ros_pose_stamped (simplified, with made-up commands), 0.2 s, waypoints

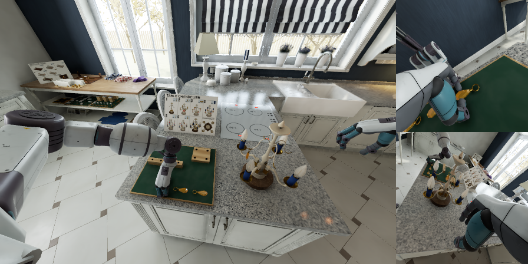R 665 -556 278, 0 0 -100, 38 93 -1, 46, tips 21 25 153, 30 91 154, 6 92 154. L 437 262 10, -1 0 -100, 100 7 -1, 13, tips 24 -34 132, 26 -79 134, 9 -54 91. Base. Head 13 40. Camera 130 18 696, 75 17 -64, 22 -98 0
right_pose: {position: {x: 0.6654, y: -0.5559, z: 0.2781}, orientation: {x: -0.192, y: -0.981, z: 0.003, w: 0.001}}
right_gripper: {position: 0.0464}
right_thumb: {thumb_x: 0.0212, thumb_y: 0.0248, thumb_z: 0.1533}
right_index: {index_x: 0.0295, index_y: 0.0915, index_z: 0.1545}
right_middle: {middle_x: 0.0057, middle_y: 0.0917, middle_z: 0.1543}
left_pose: {position: {x: 0.4367, y: 0.2625, z: 0.0101}, orientation: {x: -0.682, y: -0.731, z: 0.003, w: 0.004}}
left_gripper: {position: 0.0126}
left_thumb: {thumb_x: 0.0239, thumb_y: -0.0335, thumb_z: 0.1325}
left_index: {index_x: 0.0262, index_y: -0.0790, index_z: 0.1341}
left_middle: {middle_x: 0.0086, middle_y: -0.0540, middle_z: 0.0906}
base: {forward: 0.0000, left: 0.0000, turn_left: 0.000}
head: {pan: 0.219, tilt: 0.690}

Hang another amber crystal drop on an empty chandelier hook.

right_pose: {position: {x: 0.6657, y: -0.5557, z: 0.2784}, orientation: {x: -0.192, y: -0.981, z: 0.003, w: 0.001}}
right_gripper: {position: 0.0463}
right_thumb: {thumb_x: 0.0211, thumb_y: 0.0249, thumb_z: 0.1533}
right_index: {index_x: 0.0295, index_y: 0.0908, index_z: 0.1547}
left_pose: {position: {x: 0.4370, y: 0.2627, z: 0.0102}, orientation: {x: -0.682, y: -0.731, z: 0.003, w: 0.003}}
left_gripper: {position: 0.0081}
left_thumb: {thumb_x: 0.0250, thumb_y: -0.0370, thumb_z: 0.1322}
left_index: {index_x: 0.0271, index_y: -0.0768, index_z: 0.1345}
left_middle: {middle_x: 0.0086, middle_y: -0.0540, middle_z: 0.0866}
base: {forward: -0.0002, left: -0.0001, turn_left: 0.000}
head: {pan: 0.217, tilt: 0.690}
